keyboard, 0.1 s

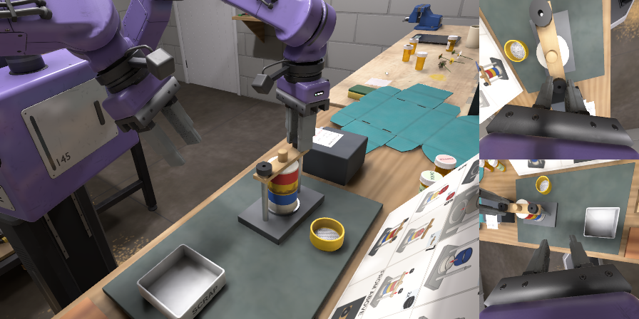R -104 244 428, 42 91 4, -41 23 -88, 40. L 95 304 536, -1 100 -1, -42 0 91, 26. Base. Camera 457, -3 54 84, 100 6 0

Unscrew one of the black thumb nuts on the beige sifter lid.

L> r1 q12 x8
